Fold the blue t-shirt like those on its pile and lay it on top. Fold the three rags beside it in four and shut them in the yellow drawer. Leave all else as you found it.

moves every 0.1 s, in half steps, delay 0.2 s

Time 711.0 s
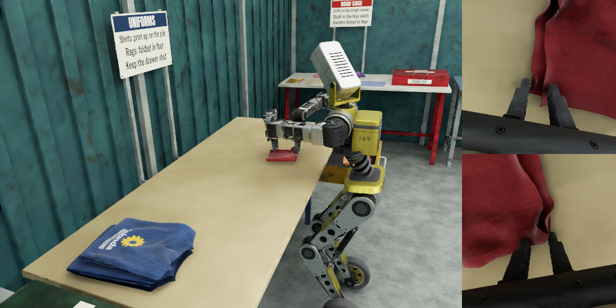C522 R582697732495600502540500592026e631639787 L554696746514598516462520410026e545639665

R500482502 L500482502
R500478498 L500478498502500500500e494484497
R500478498 L500478498e493482495
R500480498 L498478498502500500500
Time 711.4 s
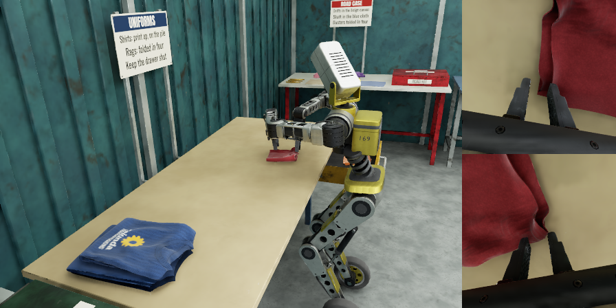C522 R582694734495600502540500592026e632637787 L554694747514597519462523410026e544638665

R500480498 L498480498
R497482494 L495480490500498500500
R495488488500500500503 L490484483498496500503
R494490484 L486488479498494500500
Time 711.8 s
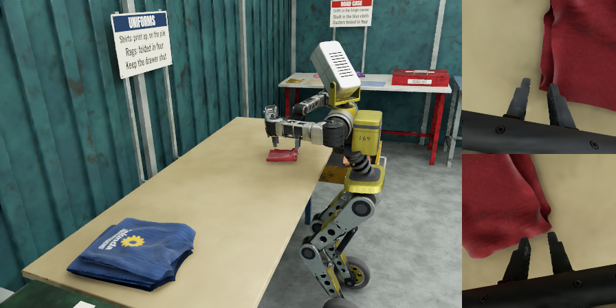C522 R582690734495600502540500591026e632635787 L554689747514597520462524411026e543635663

R495490486500500500505 L486488481496494500500
R495490486 L486486481496496500500
R495490486 L488486479496496500503
R496490484 L488488479498494500500
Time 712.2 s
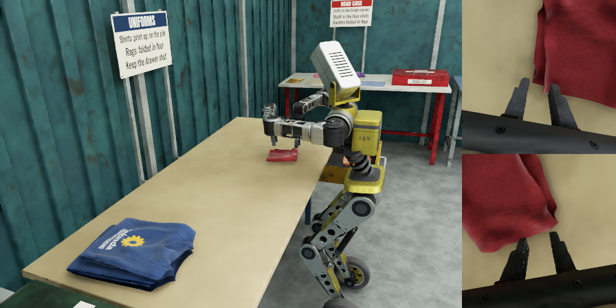C522 R581688730495600502540500592031e627635786 L551686743513597519466522409029e540633660

R497490486500500500503e484486498 L488488479498494500500
R495490486e481486496 L486488479496496500500
R495490486e484494498 L486486481496496502503
R495490486 L488486481496494502500e490484483
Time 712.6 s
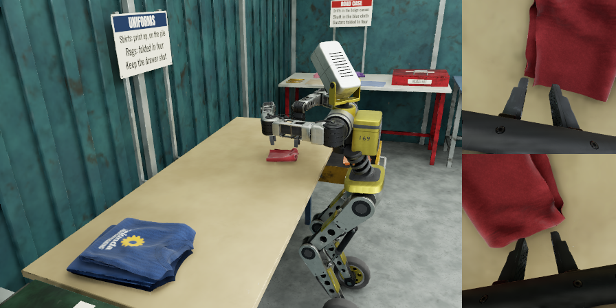C522 R580685727495600502540500592034e623633785 L548683738512598517469520407032e537632656

R494490484500500500503 L488486479
R494488484 L486486479498496500500
R497490486 L486488479496494500504
R495490486 L488488481496494500500
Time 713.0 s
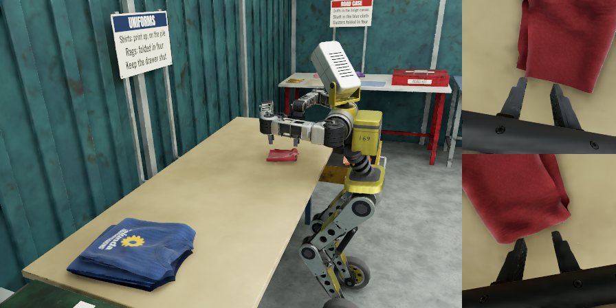C522 R579683724495600502540500592037e619632784 L546680734510598516472518406035e535629653

R495490486500500500503 L488488481496496500500
R495490486 L486486479498496500500
R497490486 L488486481498496500500
L493492489
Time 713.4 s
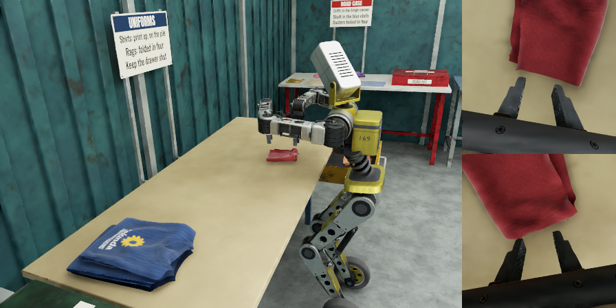C522 R578681721496600502540500591040e615631783 L543677730509599513476515404039e533628650

L498498496498498500500
R500500500
hold
R498500498 L498500496
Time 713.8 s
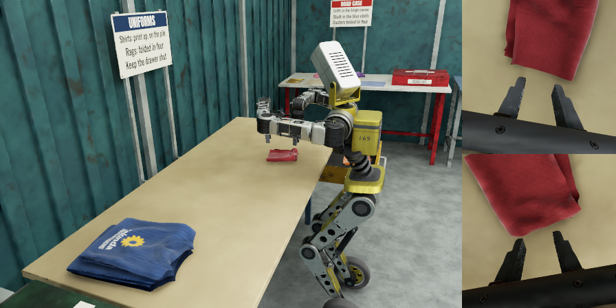C522 R578680720495600502540500591040e614630782 L541676728509599513478514404039e532627649

R492502497 L485500473502494500500
R487504493500498500503 L473496448502488498500
R483504490500496498500 L465494435502486498500e471492431
R483504490500496498500 L465496435502486498500
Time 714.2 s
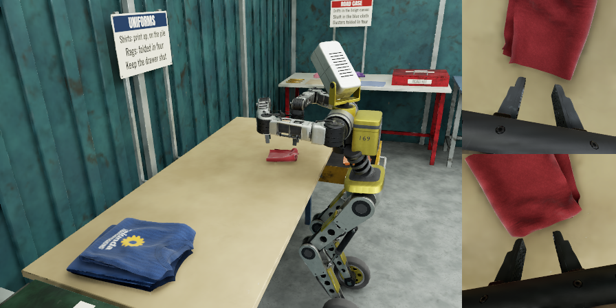C522 R577680719495600502540500592040e612630782 L539676724509599513481515403039e529627643

R483504490500496498500 L465496435500484498500
R483504490500496498500 L465494435500484498500
R483504490500496498500 L466494437502486498500
R483504492500496500500 L468494437502486498500
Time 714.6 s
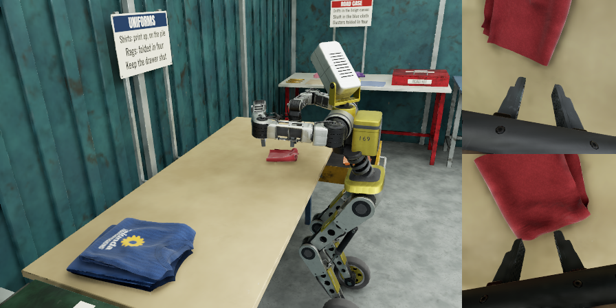C522 R573681717497600502537500593043e608631779 L532675710508598515492516402039e524627627

R483504492500496500503 L467494435502486496500
R485504491500496498500 L465496435500486496500
R483504490500496498500 L465496435500484498500e501494434
R483504490502496498500 L467496435502484498500
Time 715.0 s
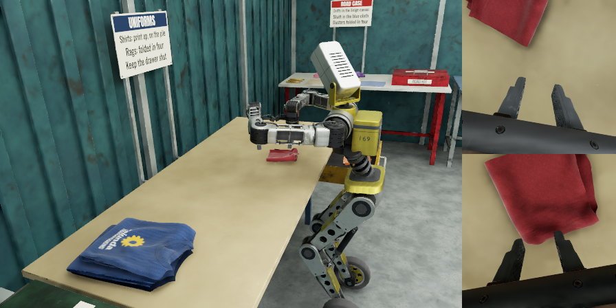C522 R569682715498600502534499594046e604632777 L524673696509598518503518402039e522628613

R481508492502496500500 L469494435504480496500
R479514494500496500500 L473494432503478492500
R479518494500496500500 L475494432503476492500
R481518494502496498503 L473494432505474491500
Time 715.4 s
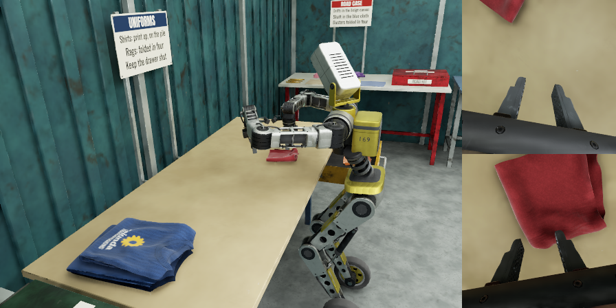C522 R565683713499600502532498595046e600633775 L517672682509597521517519403039e524628597

R479516494502496498500 L475494432505474491500
R480516496500494500500 L475496432505474491500e525502433
R479516494500494500500 L475496432505474491500e526498441
R479518494502496500500 L473494432505476491500e530498441
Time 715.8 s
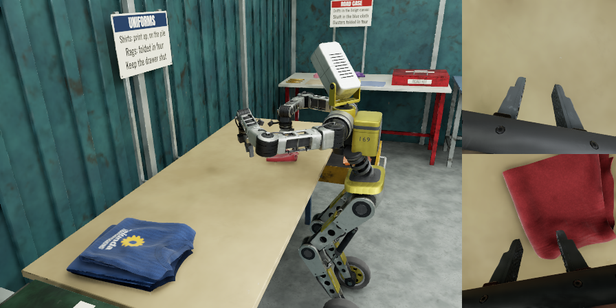C522 R561687712500600503528497596049e597634773 L512671667510596527536521409039e529629582

R479518494502496500500 L473494432505476491500
R479516494500496500500 L473494432505474491500
R480516496500496500500 L475494432503474492500
R480516496500496498500 L476494436503476492500
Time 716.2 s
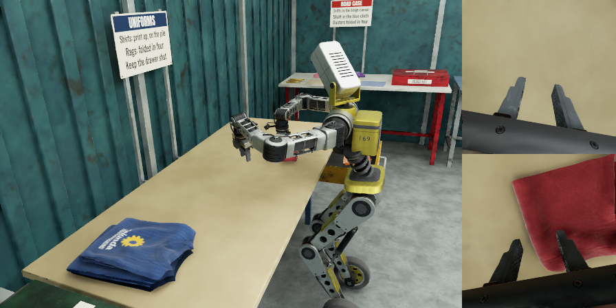C522 R556691711500600504525496597049e594636770 L506670652511594533554522419039e535630570

R488510497 L484498459
R496504498500498500500 L495500486502496498500
hold
hold
